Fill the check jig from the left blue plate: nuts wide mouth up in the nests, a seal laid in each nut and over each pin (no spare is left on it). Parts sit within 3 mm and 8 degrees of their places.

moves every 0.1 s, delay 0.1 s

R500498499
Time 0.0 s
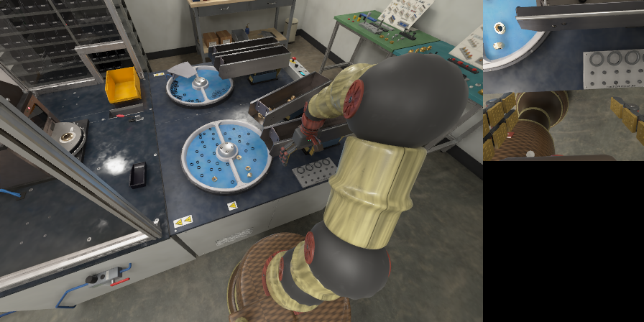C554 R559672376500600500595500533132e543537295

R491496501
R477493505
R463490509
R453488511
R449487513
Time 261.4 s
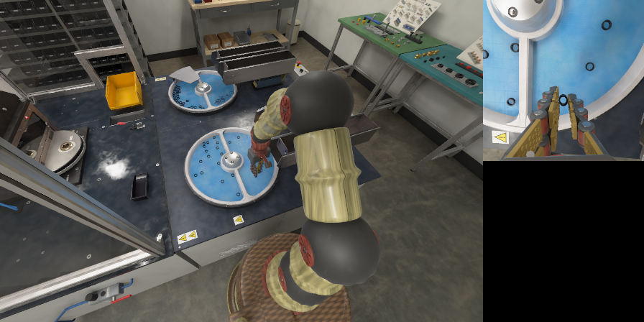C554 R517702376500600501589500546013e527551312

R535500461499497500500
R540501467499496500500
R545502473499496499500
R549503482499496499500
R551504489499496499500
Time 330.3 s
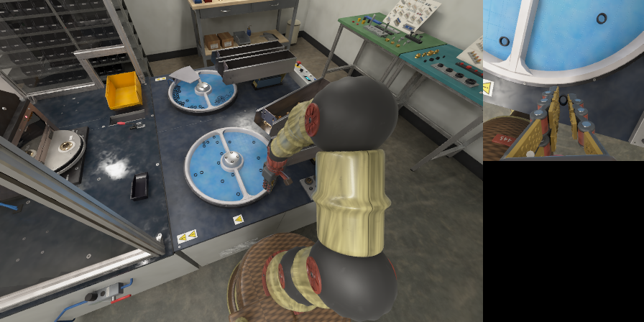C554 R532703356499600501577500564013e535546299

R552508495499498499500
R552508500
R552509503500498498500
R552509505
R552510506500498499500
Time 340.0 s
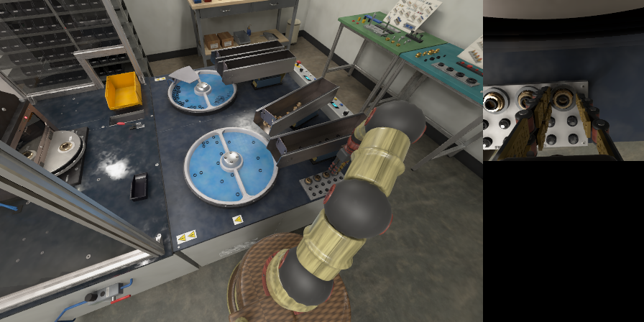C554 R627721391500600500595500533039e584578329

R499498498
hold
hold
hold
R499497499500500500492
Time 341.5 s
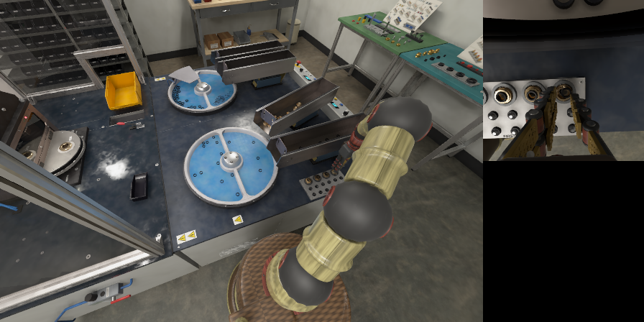C554 R627714391500600500595500533021e582574327

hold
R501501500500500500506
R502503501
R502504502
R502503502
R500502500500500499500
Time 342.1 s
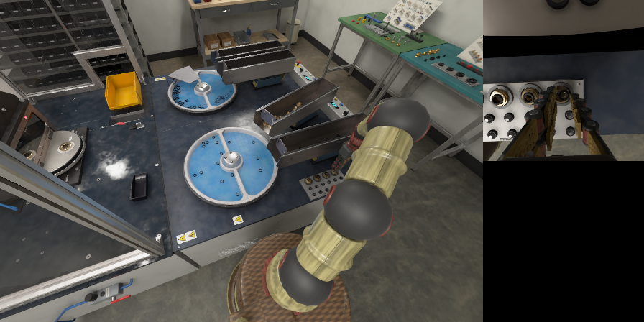C554 R628716392499600500595501533023e583576328

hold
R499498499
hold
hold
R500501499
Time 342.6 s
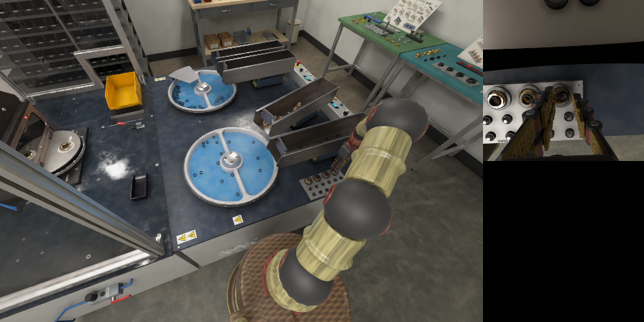C554 R628716393500600500595500533027e583576328

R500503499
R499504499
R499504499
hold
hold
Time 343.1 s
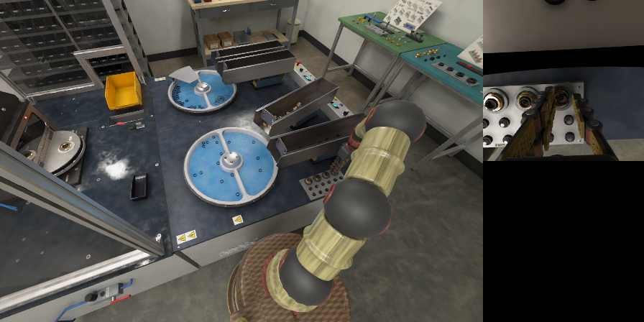C554 R628719392500600500595500533027e584578329

R500497499500500500485
hold
hold
hold
hold
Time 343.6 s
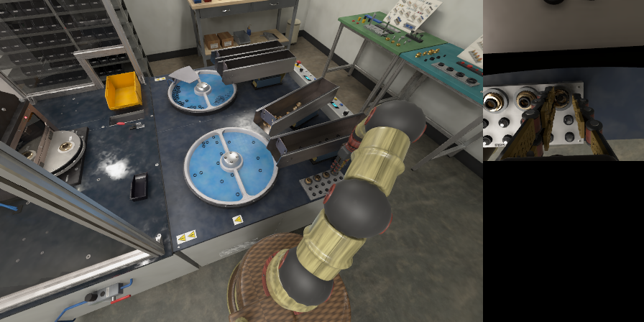C554 R628719393500600500595500533026e584578329

hold
hold
hold
R499497498
R499491498
R500483499
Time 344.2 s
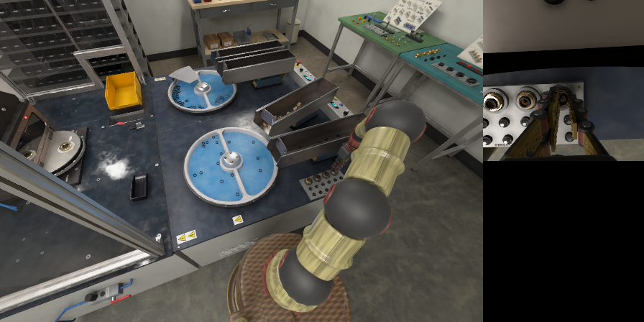C554 R628719392500600500595500533013e584578329

R500480499
R499483499
R499490499
hold
hold
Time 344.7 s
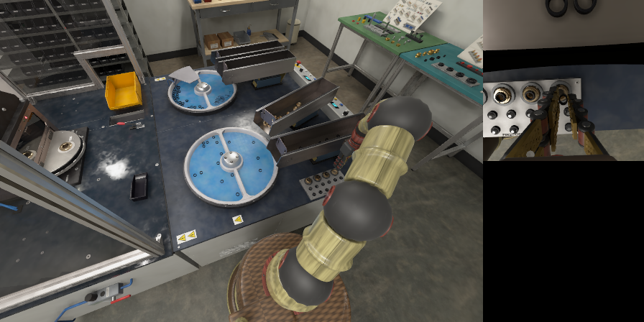C554 R628711393500600500595500533013e582574327

hold
hold
R496484497
R491473494
R476476487501499500500
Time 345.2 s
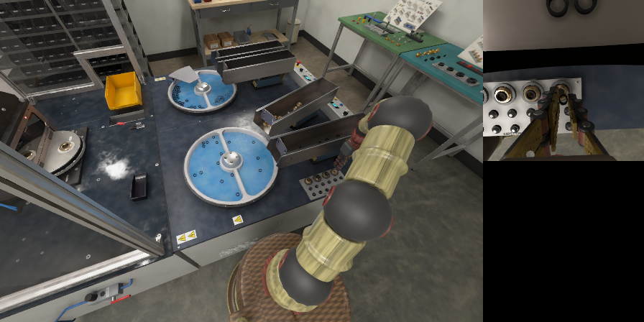C554 R627710392500600499595500533013e581572326

R460488480500498500500
R453494477500498500500
R453496477500498500500
R453498476499498501500
R453498476499498501500
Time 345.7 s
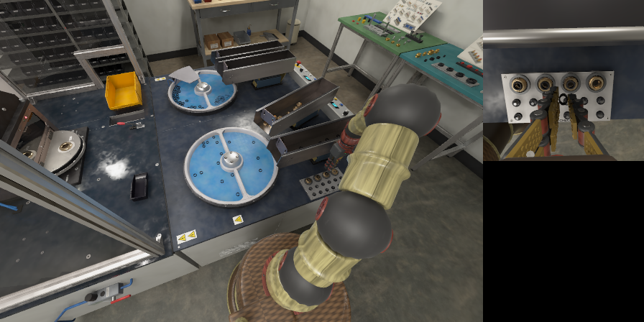C554 R608703383501600501594499535013e569560318

R453498476500498501500
R453497476500498501500
R453497475500497501500
R453497476
R453498476499498501500
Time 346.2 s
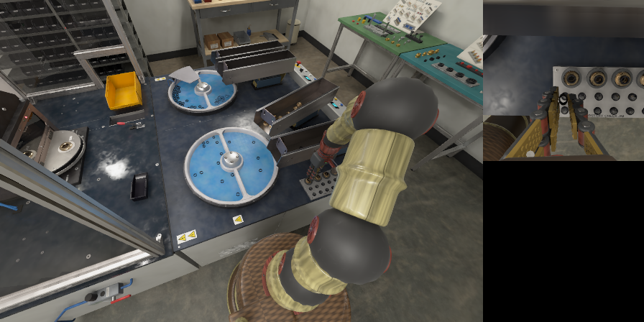C554 R582703371501600501592499539013e556552309

R453498477499498501500
R453498476500498501500
R453497476500497501500
R453497476
R453498477499498501500
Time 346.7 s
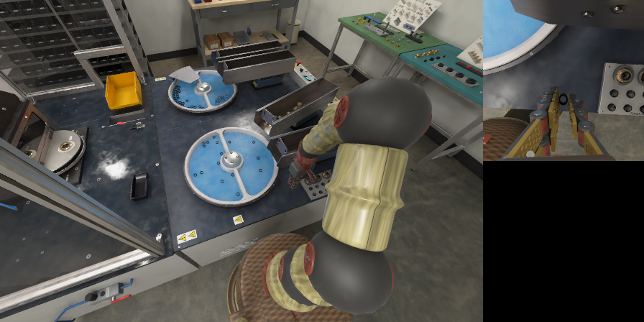C554 R557702359501600501590499543013e544547300

R452498478499498501500
R452499481500497501500
R452504491500497502500
R454508505500497502500
R462513523
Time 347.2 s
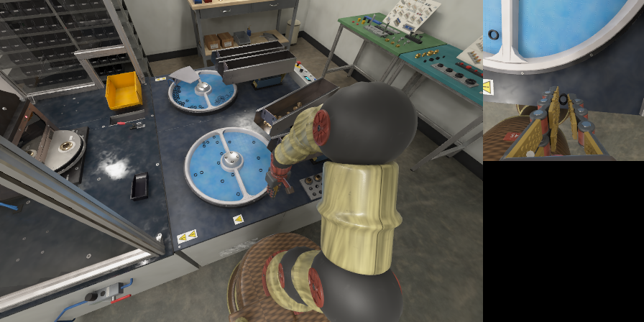C554 R531703350501600501588498547013e534544295

R471517536499498502500
R478518543499498502500
R483518543500498501500
R489520531501498501500
R495521516
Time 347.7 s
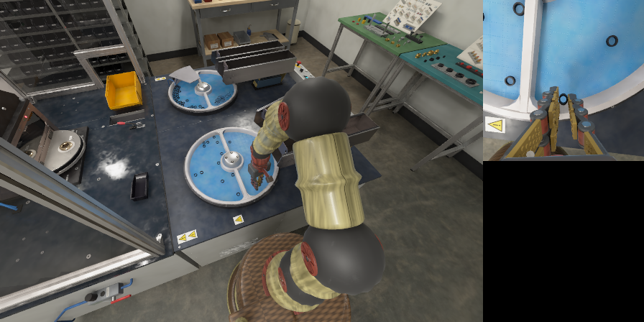C554 R515712367501600499586500551013e526554312

R499516506
R500510503502500501510
hold
hold
R501499499500500500500
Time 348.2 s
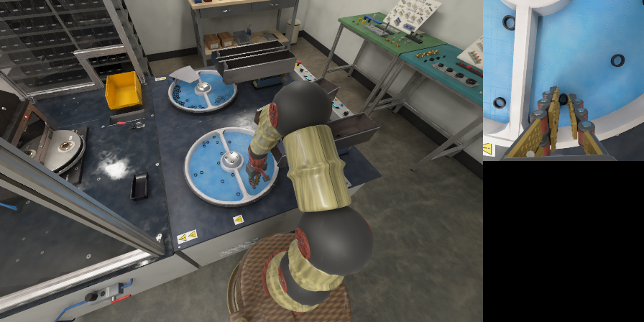C554 R514720371500600500586500552013e524560320

hold
hold
R500498500
R501492500
R501487499
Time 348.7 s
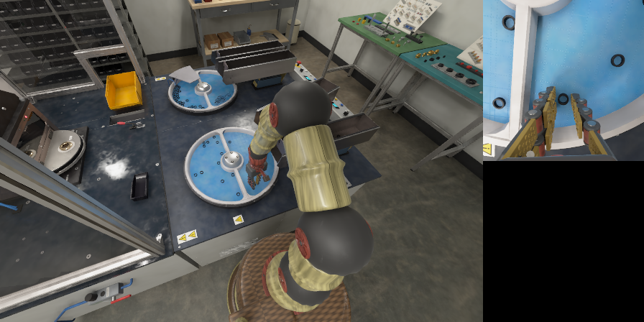C554 R514720371500600500586500552023e524560320

R501486499
R500488499
R500492500
hold
hold
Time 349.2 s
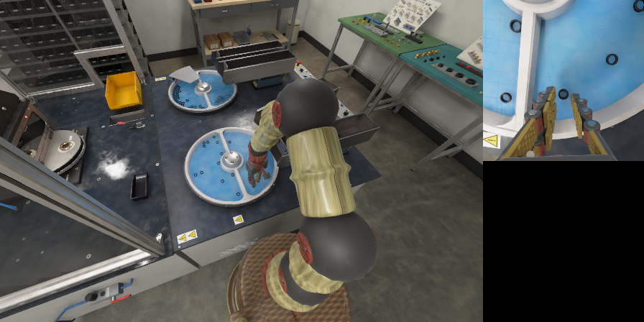C554 R514715372500600500586500552023e525557317

hold
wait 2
R502499499
R503499500
hold
hold
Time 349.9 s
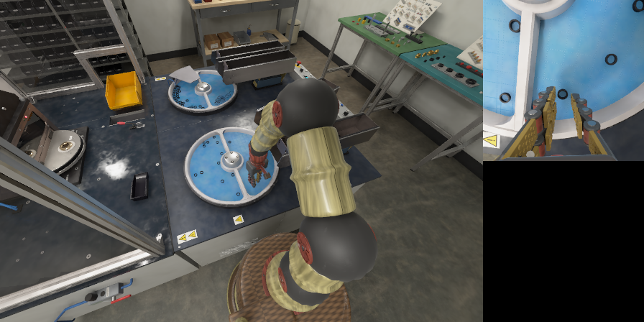C554 R514715372500600500586500552023e525557317

hold
R504488491
R510479481500499500500
R520481469
R530491462500498500500
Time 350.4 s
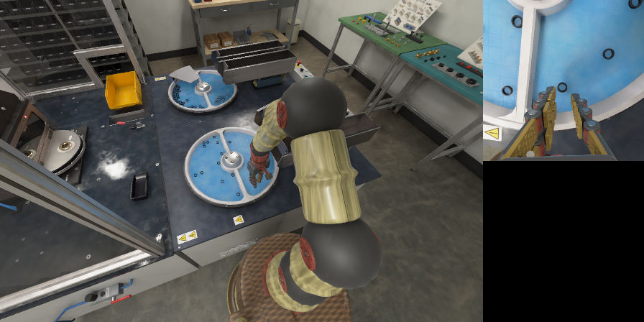C554 R516710368500600500585500552023e527553311

R539497467
R545500478499498500500
R549501493
R551502506499498499500
R551502513
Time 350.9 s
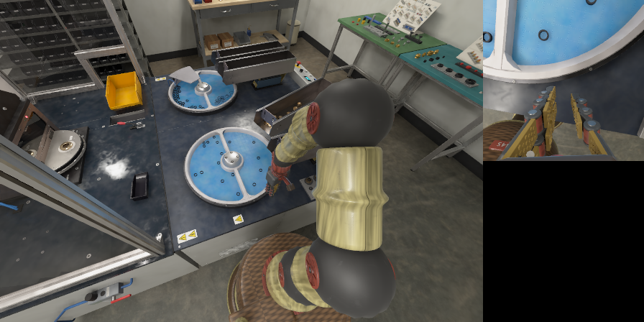C554 R537709355499600501584501555023e537549303

R551502514500498499500
R551501514500498499500
R551502514500498498500
R551502515500498498500
R551501516
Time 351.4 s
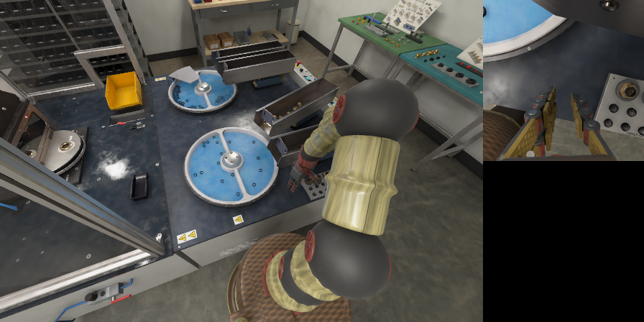C554 R564710362499600500582501558023e550552309

R551501515500498499500
R551502515
R551502515500498499500
R550501515
R550501515501498498500
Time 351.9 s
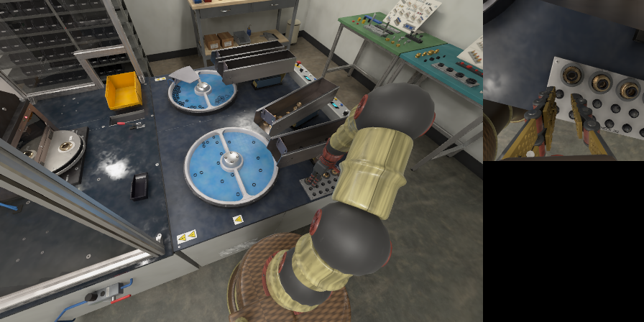C554 R592712370498600500580502561023e564558315

R551501515501498498500
R551502514
R551502515500498499500
R550502515
R547503514501498499500
